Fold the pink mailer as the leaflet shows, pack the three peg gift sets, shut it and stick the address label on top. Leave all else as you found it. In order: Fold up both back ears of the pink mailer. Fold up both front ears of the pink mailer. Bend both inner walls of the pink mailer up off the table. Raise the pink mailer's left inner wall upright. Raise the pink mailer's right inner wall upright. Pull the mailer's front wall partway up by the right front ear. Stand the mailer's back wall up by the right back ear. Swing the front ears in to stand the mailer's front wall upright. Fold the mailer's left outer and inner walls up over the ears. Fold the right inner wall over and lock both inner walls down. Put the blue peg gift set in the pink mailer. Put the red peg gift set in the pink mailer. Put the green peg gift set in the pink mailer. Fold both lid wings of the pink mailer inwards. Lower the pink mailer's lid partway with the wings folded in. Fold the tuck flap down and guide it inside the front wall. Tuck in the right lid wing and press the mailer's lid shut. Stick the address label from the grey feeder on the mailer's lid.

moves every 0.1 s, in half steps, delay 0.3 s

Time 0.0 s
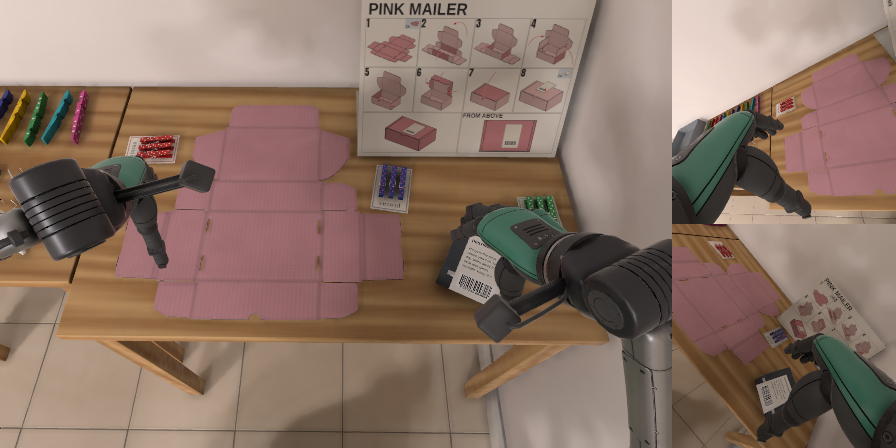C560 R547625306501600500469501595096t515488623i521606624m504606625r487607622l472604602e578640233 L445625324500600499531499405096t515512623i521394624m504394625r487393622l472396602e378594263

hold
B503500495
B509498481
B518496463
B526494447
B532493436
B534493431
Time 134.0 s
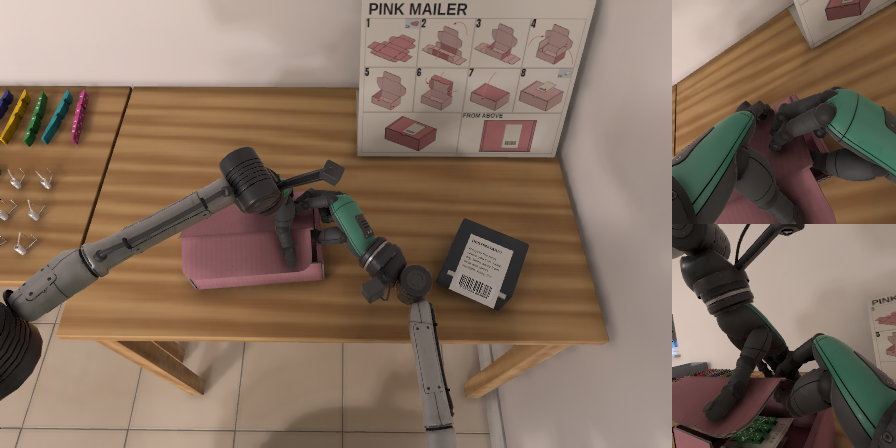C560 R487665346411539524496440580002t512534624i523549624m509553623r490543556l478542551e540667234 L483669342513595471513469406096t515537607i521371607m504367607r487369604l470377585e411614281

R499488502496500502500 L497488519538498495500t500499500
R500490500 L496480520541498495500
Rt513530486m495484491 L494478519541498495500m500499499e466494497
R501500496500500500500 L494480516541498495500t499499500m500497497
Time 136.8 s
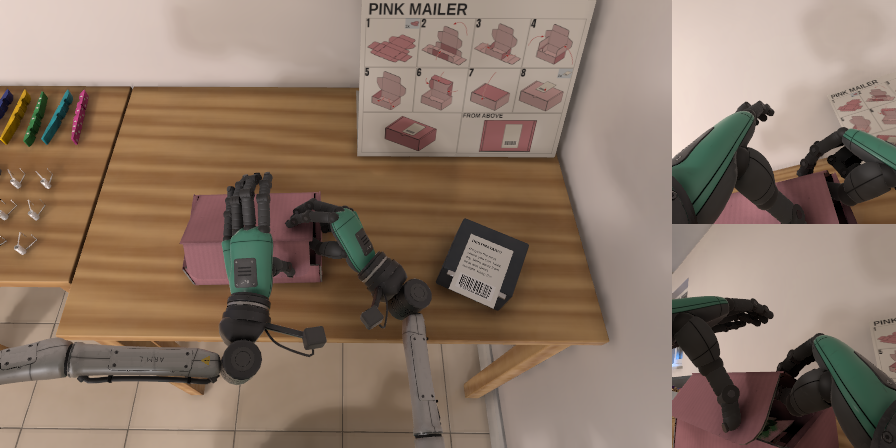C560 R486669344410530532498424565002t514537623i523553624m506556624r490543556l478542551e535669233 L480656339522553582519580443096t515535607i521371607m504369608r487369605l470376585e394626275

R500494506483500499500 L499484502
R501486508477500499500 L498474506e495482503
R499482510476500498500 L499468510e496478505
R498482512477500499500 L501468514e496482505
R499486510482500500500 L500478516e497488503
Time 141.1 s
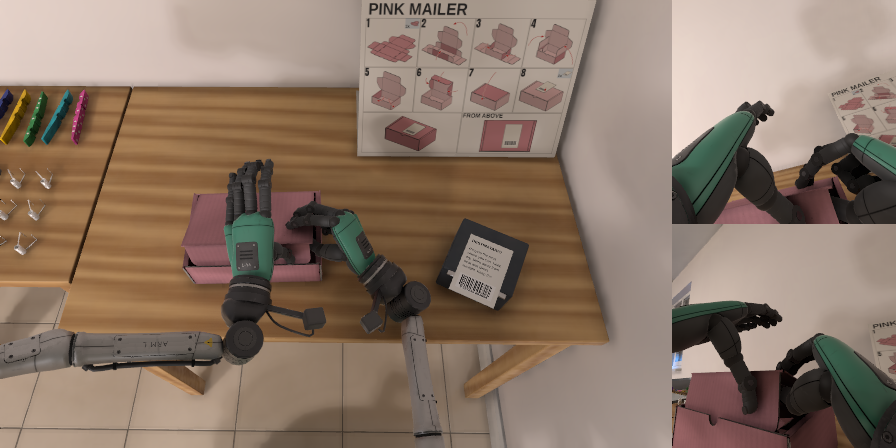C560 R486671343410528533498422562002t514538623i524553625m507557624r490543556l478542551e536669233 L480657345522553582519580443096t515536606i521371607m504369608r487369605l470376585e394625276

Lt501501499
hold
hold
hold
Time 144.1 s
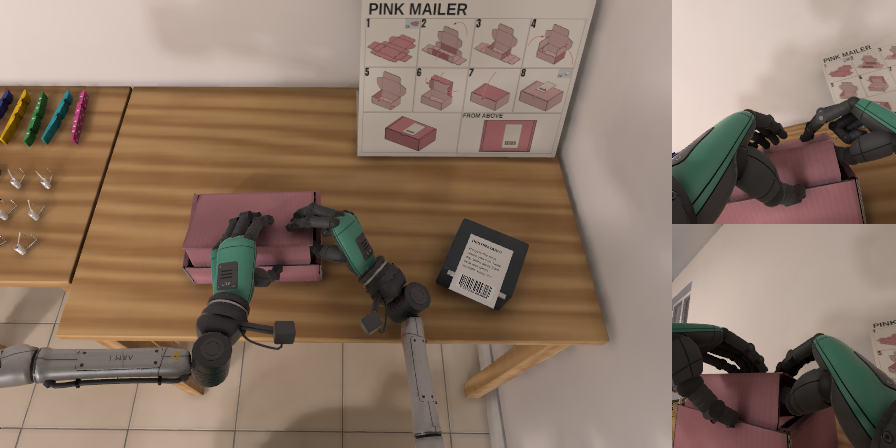C560 R486671343410528533498422562002t514538623i524553625m507557624r490543556l478542551e536669233 L475669336532571562521559422066t516494624i521413625m504413625r487412621l473410609e385626272

Rt506514495i499496499m499489495
R504504501t500501500i500499500m500499500 Lt499500501
R506502500t500499500i500501500m500501500
R507500501t500499500i500502500m500502500 Lt498500501
R512498502498500493500t500498499i500502499m500502499
R520494501499500483500t501498499i500502499m500502499 Lt498500500
R528492500501500474500t501492500i501511500m499508500r500498503l500498502 Lt499499500i500502500m500501500r500504500l500504500
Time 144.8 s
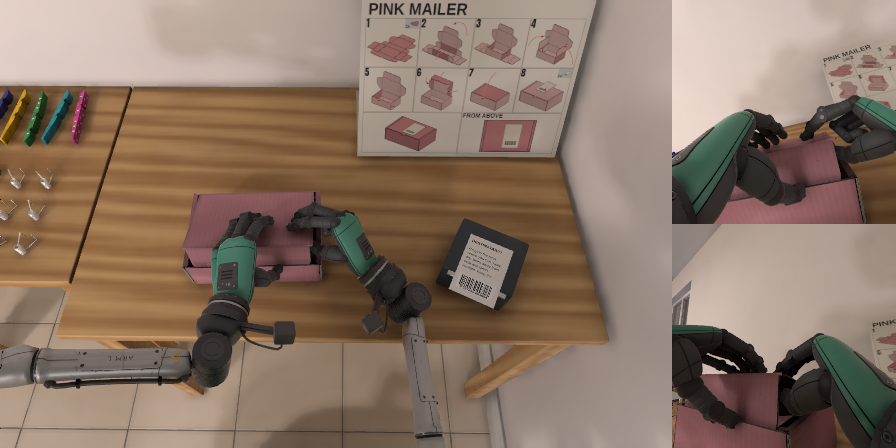C560 R487671343410528533498422563006t513536624i524555625m507559625r490543556l478542551e536669233 L475669336532572562521558422066t516494625i521413625m504413625r487412621l473410609e385626272

R534492500502500470500t502486500i500517500m499514500r500497504l500499503 Lt500494500i500504500m500502500r500501500l500506500
R534492500502500467500t502480500i499518501m500517501r500498507l501498506
R534492500500502466500t502486500i499512501m500510501l500499503 Lr500501500l500501500
R538492495500504466500t500495501r500500504 L500500500494500498500t500495500r500501500l500496500
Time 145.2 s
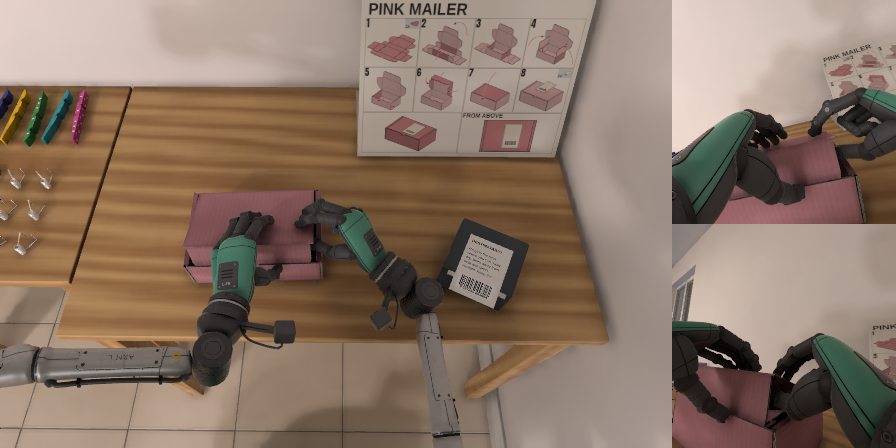C560 R492671343414540533488423563019t514529624i525561625m507565624r490542557l478541552e541667232 L475669336532572562521559422066t515494625i521413625m504413625r488413621l473413609e385626272

R549494489498508465500r500500502l500500502 L501496498484500494500t500495499
R567496473497522466500i500501500r500500502e590462450 L500492497474500494500
R590494450498544472500t500502500r500500502 L500492497468500491500t500499500i500499500m500499500r500501500
R589494439500550479500l500500502 L501494496468500491500t500506500i500496500m500498500e490478502
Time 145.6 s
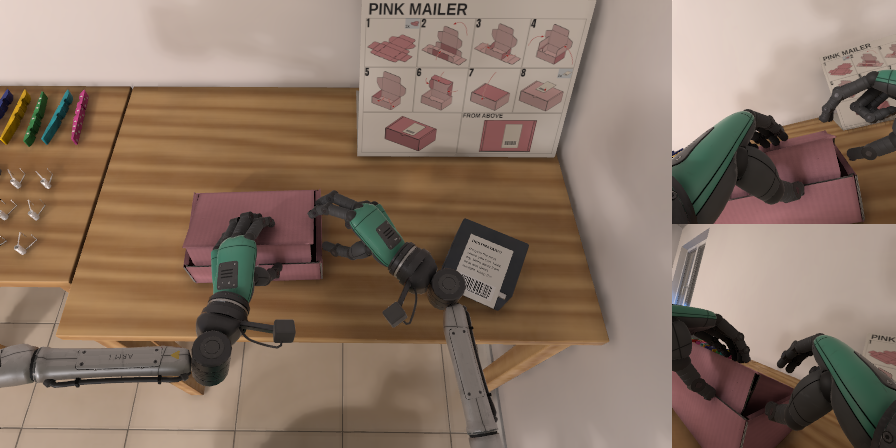C560 R501670343429561535470429563048t515514624i524576626m506578626r490540564l478540556e557662231 L475669336533574559522555419058t515489625i521416625m504415625r488411621l473411609e384626272

R567490446500540487500e573444417 L501500493475500492500
R548492459502530491500e510496430 L500504494481500494500t500505500
R546496468501530493500l501499501 L498510496484500497500r500504501
R558496465501536490500 L500508497484500497500
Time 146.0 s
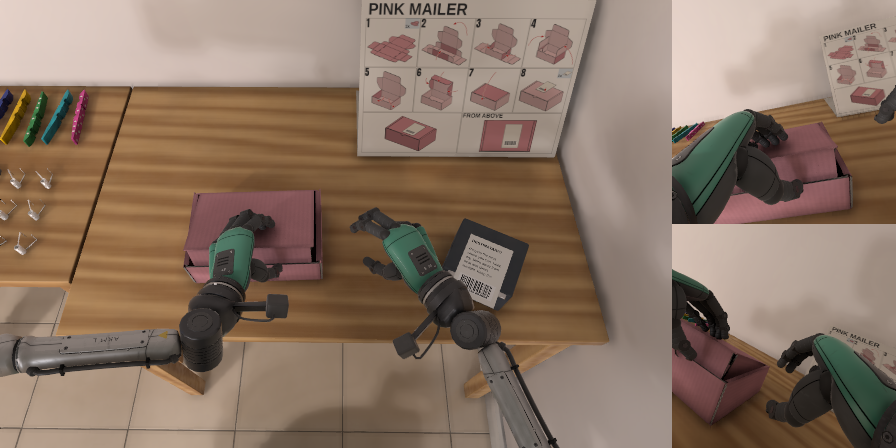C560 R519668333453571552478433571046t515516625i524577626m506577626r490540566l478540559e577650214 L476668335537582543525536410063t515491625i521413625m504413625r488410621l473410609e382622272

R581494451499548486500 L500514494481500494500r499504501
R601494436500558482500 L499522492480500493500r499505500
R612494430498564480500 L500528494485500496500r499505500
R607498433498562480500e369530431 L500524497
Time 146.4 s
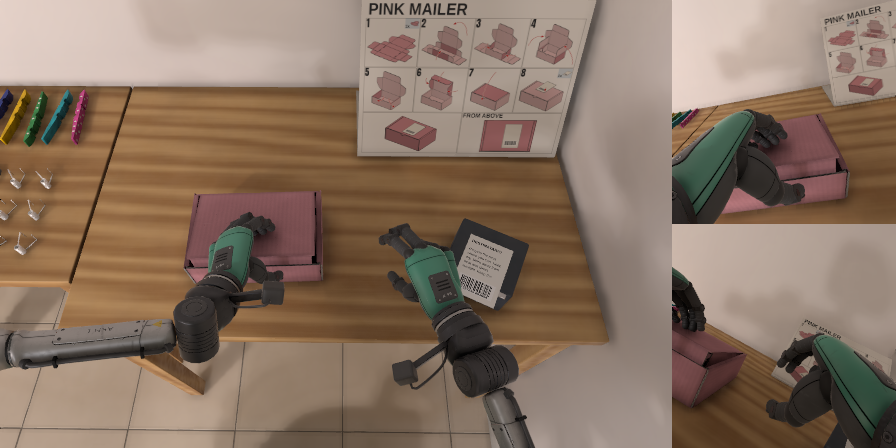C560 R528667327467572561488433573046t515516625i524577626m506577626r490540566l479539560e569657202 L476670334539585535525526407066t515493625i521413625m504413625r488410622l473410609e381622272

R588502446497552485500e409512452 L500514500
R562504464498536490500e449502470 L500506500
R533506483498520496500e473502488 L502484501496500499500
Re487502497 L497460503497504500500
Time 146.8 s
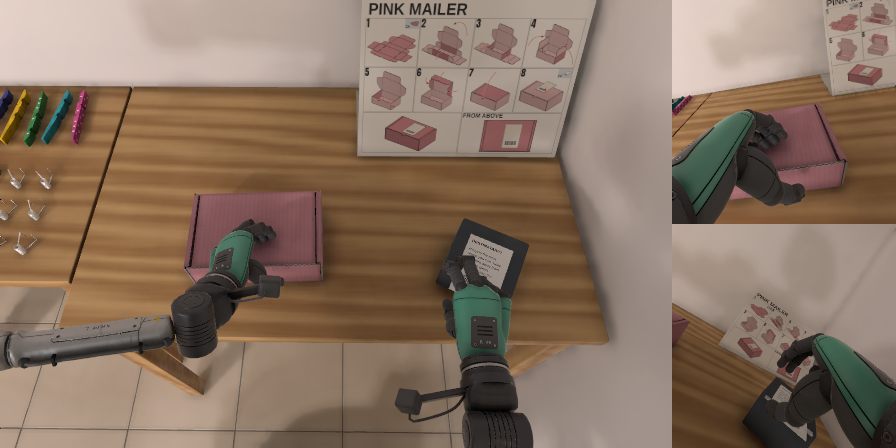C560 R549664314503574567509433573046t515516625i524577626m506577626r490540566l479539560e544666184 L476674332541587528526519405066t515493625i521413625m504413625r488413621l473410609e381623272

L490440512500514503500r499500500
L478440520502528507500r500498500e463448495
L462458533502544513500e452442486
R500500500 L451472542501558517500r501498500
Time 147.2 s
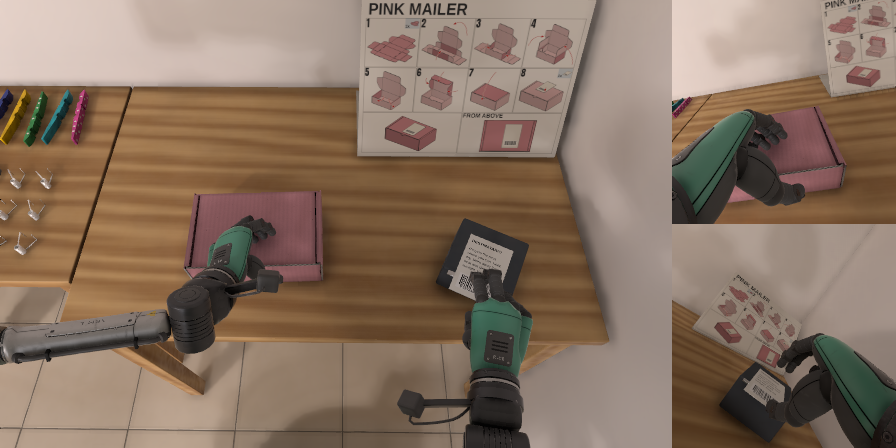C560 R555665310514574566516433572046t515516625i524577626m506577626r490540566l479539560e537667180 L475668333541587526522518404066t515493625i521413625m504413625r487415622l473410609e379619272

L447478547503564518500
L448480545504564517500
L455480541506554515500
L462482539505546512500
